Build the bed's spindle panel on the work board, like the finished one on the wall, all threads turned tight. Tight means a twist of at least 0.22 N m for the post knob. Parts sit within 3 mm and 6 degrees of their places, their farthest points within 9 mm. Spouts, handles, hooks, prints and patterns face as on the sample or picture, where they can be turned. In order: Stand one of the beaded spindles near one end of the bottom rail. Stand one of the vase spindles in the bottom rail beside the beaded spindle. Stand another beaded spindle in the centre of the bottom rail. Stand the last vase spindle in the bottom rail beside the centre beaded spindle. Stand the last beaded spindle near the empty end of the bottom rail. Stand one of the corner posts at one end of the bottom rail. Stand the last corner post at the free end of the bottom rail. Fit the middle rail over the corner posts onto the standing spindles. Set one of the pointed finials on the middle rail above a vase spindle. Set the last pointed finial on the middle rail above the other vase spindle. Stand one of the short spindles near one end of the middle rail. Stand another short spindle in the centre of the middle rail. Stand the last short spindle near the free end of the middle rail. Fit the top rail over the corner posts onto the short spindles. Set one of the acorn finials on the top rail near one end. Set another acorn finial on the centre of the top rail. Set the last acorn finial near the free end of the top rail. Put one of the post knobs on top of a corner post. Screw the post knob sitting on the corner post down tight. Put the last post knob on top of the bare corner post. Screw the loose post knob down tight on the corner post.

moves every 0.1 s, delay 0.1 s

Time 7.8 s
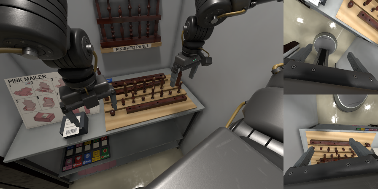C545 R546584355500600500415500448110e598495324 L463580306500600500585500553110e420488262 E468544

hold
R500498500 L500498500
R500494500e500495500 L500494500e500495500
R500489500e500489500 L500489500e500489500
R500483499e500482501 L500483499e500482500
R500478499e500478500 L500478499e500478500
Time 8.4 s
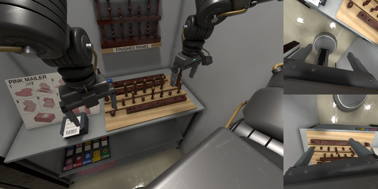C545 R546583355500600500415500448110e598494324 L463580306500600500585500553110e420487262 E468544

R500473499e500475499 L500473499e500475499
R500471500e500474498 L500471500e500474498
R500473500e500475499 L500473500e500475498
R500477500e499477500 L500477500e500477500
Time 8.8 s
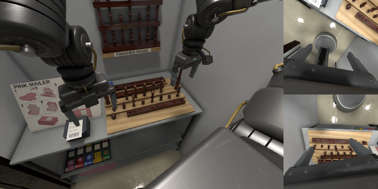C545 R546582355500600500415500448110e598493323 L464578306500600500585500553110e420486262 E468544

R499478500e499477500 L500478500e500477500
R499477500e500477500 L500477500e500477500
R500477500e500477500 L499477500e500477500
R500476499e500476500 L500476499e500476500
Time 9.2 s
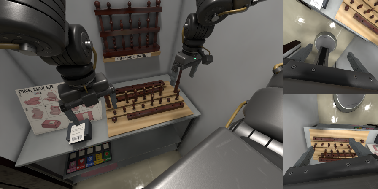C545 R546582355500600500415500448110e598493323 L464578306500600500585500553110e420486261 E468544

R500476499e500476500 L500476499e500476500
R500476500e500477500 L500477500e500477500
R500476500e500477500 L500477500e500477500
R500477500e500477500 L500477500e500477500
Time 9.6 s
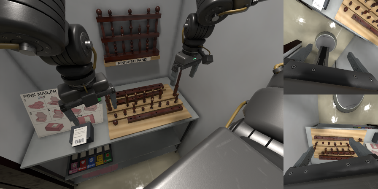C545 R546582355500600500415500448110e598493323 L463578306500600500585500553110e420486261 E468544

R500478500e500478501 L500478500e500478500
R500479500e500478500 L499478500e500478500
R500478500e500478500 L500478500e500478500
R500478500e500478500 L500478500e500478500
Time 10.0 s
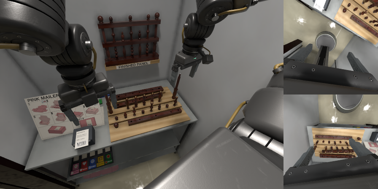C545 R546582355500600500415500448110e598493323 L463578306500600500585500553110e420486261 E468544

R500478499e500479501 L500479499e500479501
R500480499e500479501 L500481499e499479501
R500484500e500480503 L500484500e499480503
R500490500e500486503 L500489500e499486503
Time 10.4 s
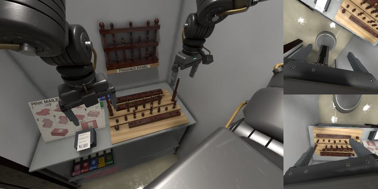C545 R546583355500600500415500448110e598494324 L464579306500600500585500553110e420486262 E468544

R499495500
hold
R500499500
hold
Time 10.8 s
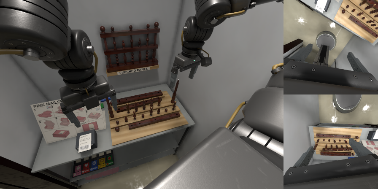C545 R546584355500600500415500448110e598495324 L464581306500600500585500553110e420488262 E468544

hold
hold
B500500504
B500500516
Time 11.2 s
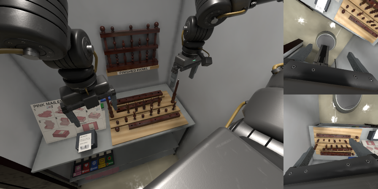C545 R546584355500600500415500448110e597495324 L464580306500600500585500553110e420488262 E468544

B500500534
R497499500 L497500499 B500500550
R495499500 B500500560
B500500566
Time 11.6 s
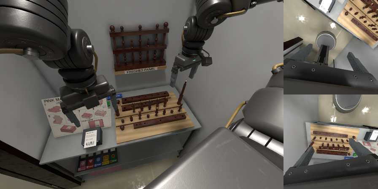C545 R546584355500600500415500448110e594495326 L463580305500600500585500553110e418488260 E468544

L498499499 B500500566
R500499499 B500500561
B500500550
R502500499 B500500534
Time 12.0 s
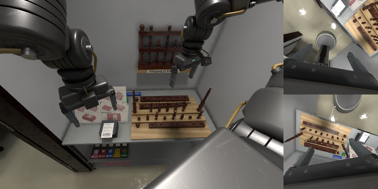C545 R546584355500600500415500448110e596495326 L463580305500600500585500553110e420488261 E468544

B500500517
R503500500 L502500501
R503500500 L503500501
hold
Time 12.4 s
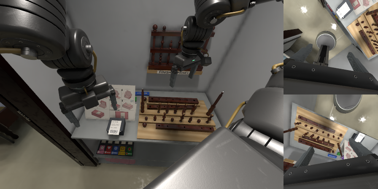C545 R546584355500600500415500448110e598495324 L463580306500600500585500553110e420488262 E468544

hold
hold
hold
hold
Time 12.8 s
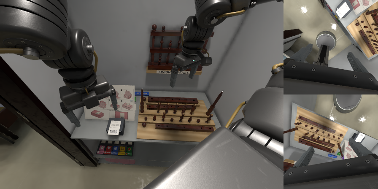C545 R546584355500600500415500448110e598495324 L464580306500600500585500553110e420488262 E468544

hold
hold
R503512505498504505500 L500500500500477500500
R505525510496507510500 L500501500500454500500
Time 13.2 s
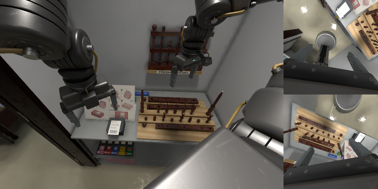C545 R546584355500600500415500448110e599497325 L464580306500600500584500554110e420488263 E468544

R507537514495510514500 L500501501500441500500
R508542515495511516500 L501500502500440500500
R507547514495512517500 L501500501500439500500
R505550511495511517500 L501500499500440500500
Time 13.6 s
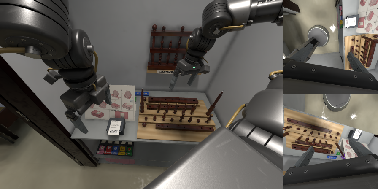C545 R549599360480598494410479461110e613517328 L464580306500600500521500598110e417493266 E468544

R501552506496510516500 L500500498500440500500
R498554502497509516500 L499499499500440500500e497507505
R496556497498507515500 L499500500500439500500
R494556492500505514500 L500500500500440500500
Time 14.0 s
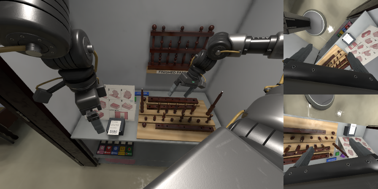C545 R549620363457590493413457475110e624543327 L464580306500600500442500581110e415496268 E468544

R491555487501503512500 L500500499500439500500e500501501
R488553482503502510500 L500500499500440500500
R486550477505500507500e506543487 L499499499500440500500e501499500
R482549472506499505500e504548485 L499500499500439500500e502498499
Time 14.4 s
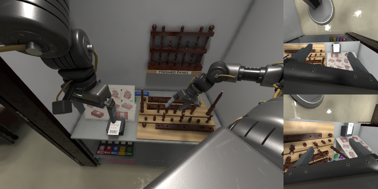C545 R545642357443582496420444477110e629565321 L464581306500600500401500512110e413497269 E468544

R480545470507497503500 L499499500500439500500
R480543468507496502500 L498501499500443500500e497504502
R480541466507495501500 L490505497500457500500e491503498
R480541465508494501500 L481510494500471500500e486499493
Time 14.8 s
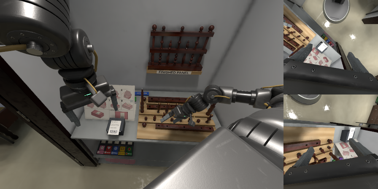C545 R538661345440580501424443468110e629585314 L463581306500600500423500437110e413498269 E468544

R480541464508494500500 L474512492500479500500
R481541462508495500500 L471513490500480500500
R484541462507495499500 L470514490500480500500
R489543461506495498500 L471515491500480500500
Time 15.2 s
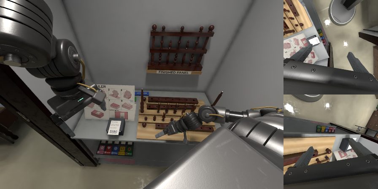C545 R530677331439579505427447456110e626603303 L453586303500600500446500416110e403500266 E468544

R493543462506495497500 L472514492500480500500
R497544461505496496500 L472514492500480500500
R500543460504497495500 L472513491500480500500
R504544459503497494500 L471514490500480500500
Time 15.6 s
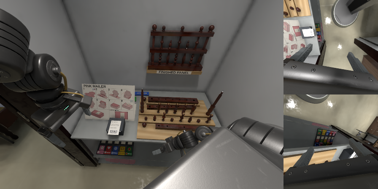C545 R527695315443582507428454448110e622616288 L442591299500600500471500404110e392505263 E468544

R509543460503497492500 L471514491500480500500e478509489
R514543461502497491500 L471514491499479500500
R518542461501498490500 L472514492500479500500
R522542462500499490500 L472514491500480500500
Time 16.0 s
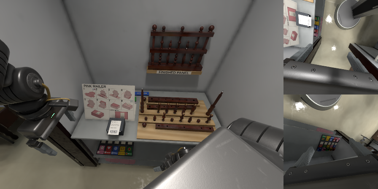C545 R531712300451587508426463443110e619622275 L430597296500600500500500400110e383509259 E468544

R526541462499500489500 L472514491500480500500
R528539464499501488500 L472513491500480500500
R532538463498501487500 L471514491500479501500
R535536464497502487500 L471514491500479501500
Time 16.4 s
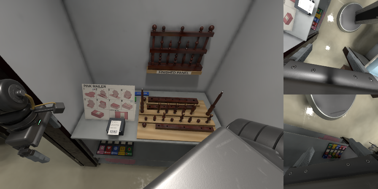C545 R541728285465594506421475444110e616626264 L419603293501600500528500404110e374515253 E468544

R537535466497502487500 L472514492500480500500
R537535466497502486500 L473514492500480500500e484510484
R538535466497502486500 L472514492500480500500
R537533467497502487500 L471513492500480500500
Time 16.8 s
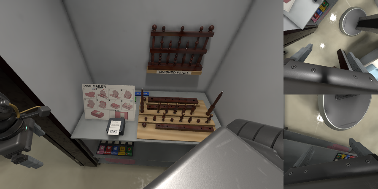C545 R556743271483598503416487447110e612628256 L408608289500600500554500416110e367519246 E468544

R532528471497501489500 L471514491500480500500
R523522478498501491500 L472514491500480500460
R513512488 L472514491500480500460
L471514492500479500460
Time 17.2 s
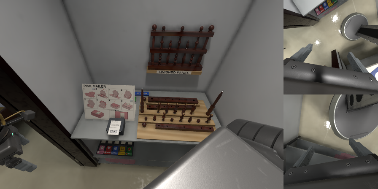C545 R567753260497600500414497448110e607631252 L396614286500600500575500434109e360525239 E468544

R500500500500500499500 L472514492500479500460
L473514492500480501460
L474513492500482501465e492508486
L477511493500484500500
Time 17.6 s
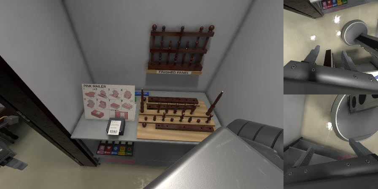C545 R568753260498600500414498448110e607631252 L385620283500600500590500457052e356530233 E468544

L486507495500490500500
L495503498
L500500500
L501499501500500500500
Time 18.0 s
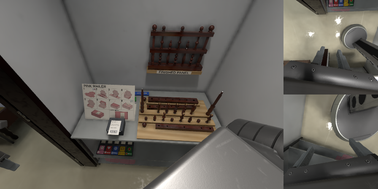C545 R568753260498600500414498448110e607631252 L380622281500600500595500468038e355531230 E468544

hold
B500500498
B500500494
B500500487
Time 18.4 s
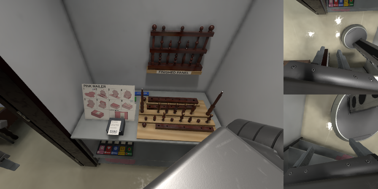C545 R568753260498600500414498448110e607631252 L380622281500600500595500469038e355531231 E468544

B500500480
R501500500 B500500472
B500500466
L501500501 B500500460
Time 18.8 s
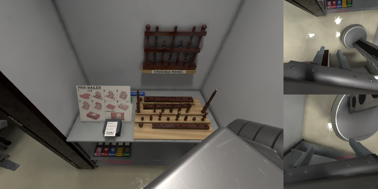C545 R568753260498600500414498448110e608631250 L380622281500600500595500469038e355531233 E468544

B500500454
B500500448
B500500443
B500500438
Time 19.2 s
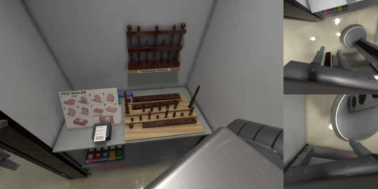C545 R568753260498600500414498448110e608631250 L381622282500600500595500469038e355531234 E468544

B500500434
B501500429
R500500499 B501500425
L500500501 B500500423
